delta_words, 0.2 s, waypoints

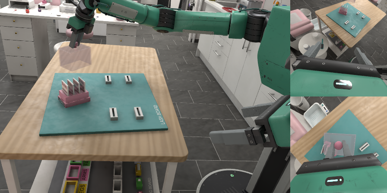R -256 343 983, -34 93 14, 39 0 92, 24. L 196 260 380, -54 59 59, 71 -5 70, 110. Camera 573, 5 50 87, 100 -10 0

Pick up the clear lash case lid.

R right 10 up 5 near 80 tipaway 1 cw 14 tipleft 1 close 24 L right 0 tipaway 0
